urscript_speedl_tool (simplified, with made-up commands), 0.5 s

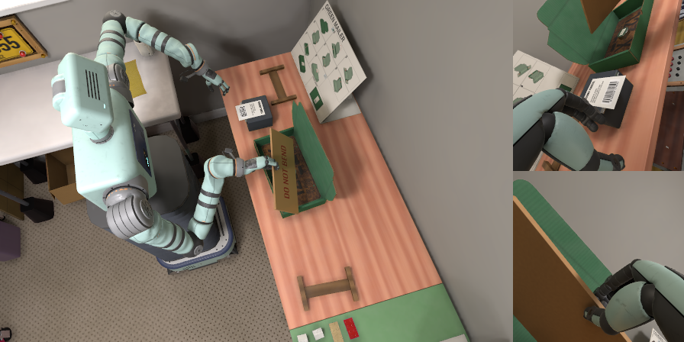R 2 1128 492, 67 74 6, 74 -67 4, 1, tips 13 35 103, 16 48 105, 4 48 104. L -224 1210 881, 4 100 -1, -94 4 33, 41, tips 13 -12 104, 18 -66 105, 3 -66 105. Base. Camera 2202, -5 92 39, 100 5 0

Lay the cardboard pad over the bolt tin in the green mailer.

right: speedl(in_tool([0.090, 0.051, 0.047, -0.06, 0.29, -0.37]), a=5)
right: rq_move(254)
right: set_thumb([0.000, 0.000, 0.000])
right: set_index([0.000, 0.000, 0.000])
right: set_middle([0.000, 0.000, 0.000])
left: speedl(in_tool([0.000, -0.001, 0.000, 0.00, 0.00, 0.00]), a=5)
left: rq_move(122)
left: set_thumb([0.000, 0.000, 0.000])
left: set_index([0.000, 0.000, 0.000])
left: set_middle([0.000, 0.000, 0.000])
set_base([0.000, 0.000, 0.000])
